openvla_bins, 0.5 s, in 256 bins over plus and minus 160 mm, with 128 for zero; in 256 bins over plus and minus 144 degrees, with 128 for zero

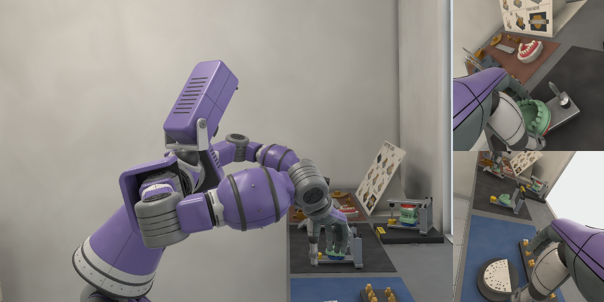R 216 228 1111, 3 97 25, 62 -21 75, 69, tips 15 6 125, 21 89 126, 4 91 125, -13 89 121. L 350 251 1902, 5 99 12, -44 13 -89, 59, tips 16 -11 125, 21 -82 125, 4 -87 125, -12 -79 121. Base. Camera 558, -6 -99 -12

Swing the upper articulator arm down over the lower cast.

145 119 199 145 150 142 167 128 130 128 128 127 128 128 126 128 128 128 128 117 101 65 110 125 126 117 128 128 128 128 128 128 128 128 128 128 128 128 128 128 128
